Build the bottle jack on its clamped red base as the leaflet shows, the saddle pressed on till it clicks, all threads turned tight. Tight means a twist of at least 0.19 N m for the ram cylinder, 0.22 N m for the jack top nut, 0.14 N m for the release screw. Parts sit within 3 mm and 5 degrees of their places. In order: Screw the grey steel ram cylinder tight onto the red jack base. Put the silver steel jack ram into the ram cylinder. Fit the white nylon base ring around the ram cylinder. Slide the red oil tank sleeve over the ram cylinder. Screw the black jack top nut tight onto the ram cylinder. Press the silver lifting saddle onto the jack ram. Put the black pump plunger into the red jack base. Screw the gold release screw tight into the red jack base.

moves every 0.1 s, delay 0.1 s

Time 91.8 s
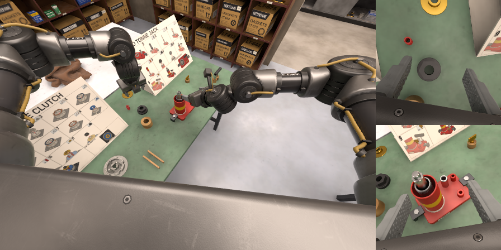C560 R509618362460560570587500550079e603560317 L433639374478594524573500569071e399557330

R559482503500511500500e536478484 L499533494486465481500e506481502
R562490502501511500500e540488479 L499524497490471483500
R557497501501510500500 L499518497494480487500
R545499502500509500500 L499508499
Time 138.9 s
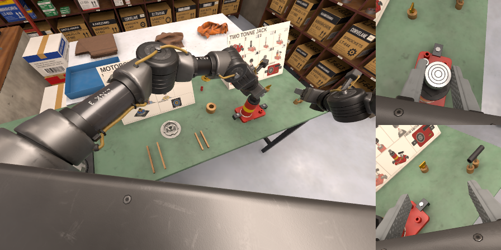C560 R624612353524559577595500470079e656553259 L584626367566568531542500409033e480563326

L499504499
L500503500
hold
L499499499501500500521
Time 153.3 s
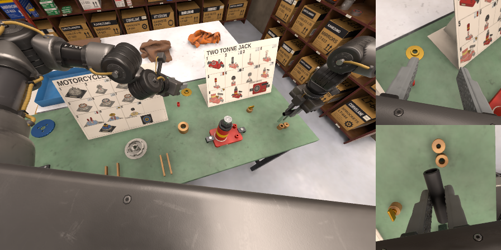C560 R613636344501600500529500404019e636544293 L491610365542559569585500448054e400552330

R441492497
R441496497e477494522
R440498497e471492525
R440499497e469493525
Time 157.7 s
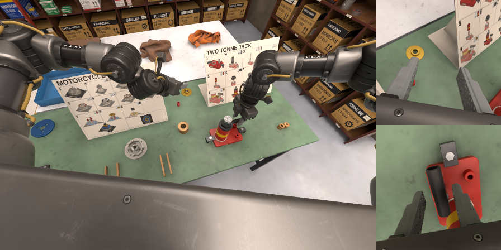C560 R561644342500600500530500405038e608546315 L491610365542559569585500447054e400552330

R527483528501500497500
R535495536501500496500
R539501541501500495500
R539504540501500495500
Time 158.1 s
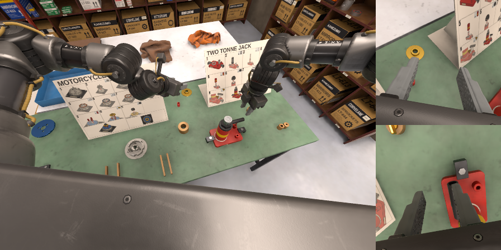C560 R572639354505600501530500405038e608544315 L491610365542559569585500448054e400553330

R538511538502500495500
R534518534502500496500
R523524524502500497500
R513525514
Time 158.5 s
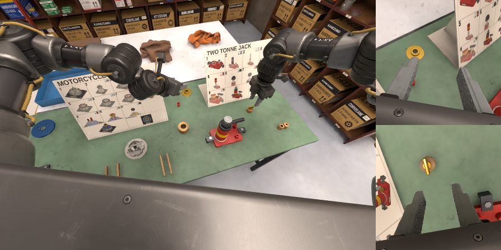C560 R587644369510599503530500405038e602549317 L491610365542559569585500448054e400553330

R505517505
hold
hold
hold
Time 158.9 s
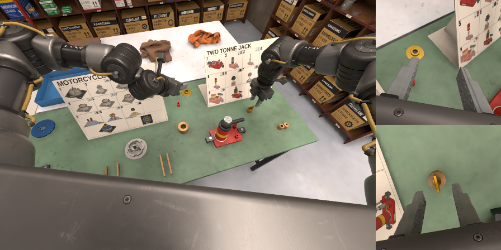C560 R589650371511599504530500405038e601552318 L491610365542559569585500447054e400553330

hold
R500515503500501500500
R501528505500502499500
R501530503
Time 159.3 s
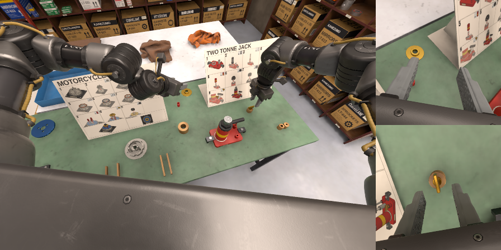C560 R589654371511599504529500404038e599557319 L491610365542559569585500448054e400553330

R501523502
R500513500
hold
hold
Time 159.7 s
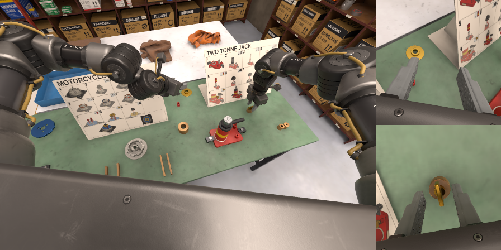C560 R589662372512599503528500404038e596562319 L491610365542559569585500448054e400553330

hold
hold
R500500500500500500463
hold
hold
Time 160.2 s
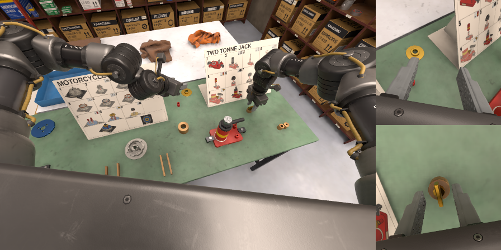C560 R589662372512599504528500404038e596561319 L491610365542559569585500448054e400553330

hold
hold
hold
hold
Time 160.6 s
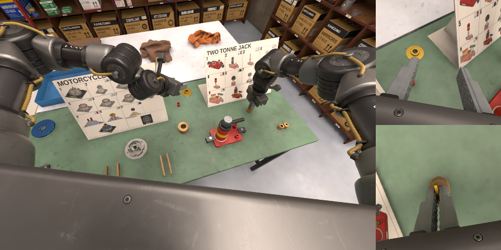C560 R589662372512599504528500404005e596561319 L491610365542559569585500448054e400553330

hold
R500493500
R500481500
R497472491500492500500e516472496
R492470475500480500500
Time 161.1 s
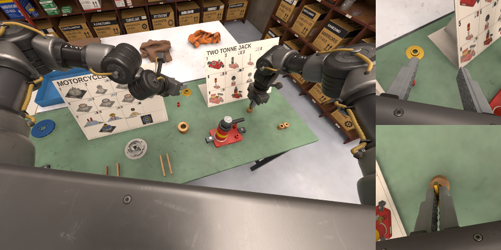C560 R588655371512599504532500405005e599556318 L491610365542559569585500447054e400553330

R488476459499468500500
R485485450499460501500
R482493448499456501500e533486481
R481497450499453501500e529495482
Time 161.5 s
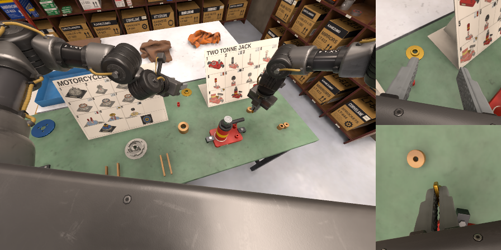C560 R583648353508599510575500434005e614545312 L491610365542559569585500447054e400553330

R481498455499451500500
R482498460499451500500
R482499465499451500500
R482500469500451500500
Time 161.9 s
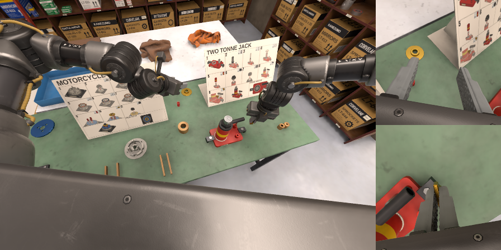C560 R575647336501599512600500497005e621543307 L491610365542559569585500447054e400552330

R483500475500451501500e505496496
R483500479499451501500e504501497
R484499485499451500500e504508498
R485500490500451500500e501507500
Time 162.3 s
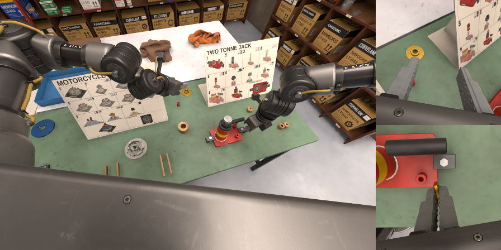C560 R569647327493599510578500562005e623544306 L491610365542559569585500447054e400552330

R486500497500452500500e495500504
R487502502500452500500e490499507
R488505505500458500500e487500509
R491511505500468501500
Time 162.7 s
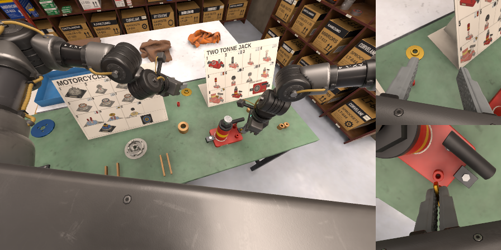C560 R563648327488599503524500597005e619544308 L491610365542559569585500448054e400552330

R495511503500480501500
R499507501500491500500
hold
hold
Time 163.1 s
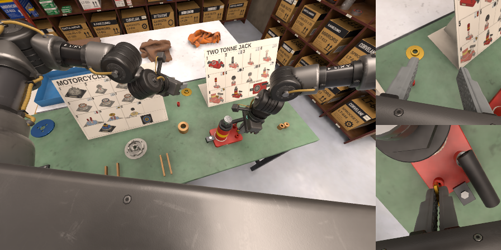C560 R562651328488599501506500600005e617546309 L491610365542559569585500448054e400552330

R499499499500500500500
R500500500
R500503500
R500507499
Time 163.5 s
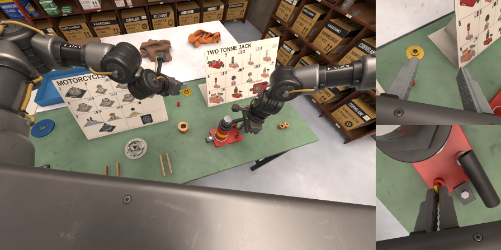C560 R562651328488599501506500600005e617547309 L491610365542559569585500448054e400552330

R500509498
R500510499
R500509500
R500509500500503501500
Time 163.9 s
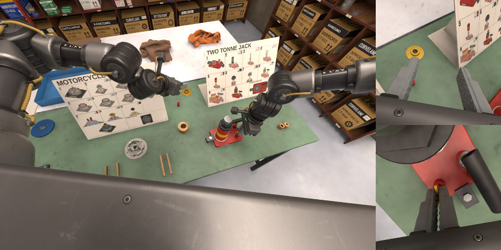C560 R562655327488599501506500600005e617550310 L491610365542559569585500448054e400552330

R500506500497522501500
R499502499495543500500
R499501499493555500500e503508498
R499501499492557501500
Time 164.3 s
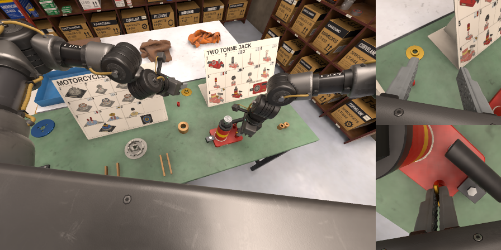C560 R562657328488599502553505585005e618553309 L491610365542559569585500447054e400552330

R499501499492557501500
R499501499492557500500e501508499 L499500500
R499501499492557501500
R499501499492557501500
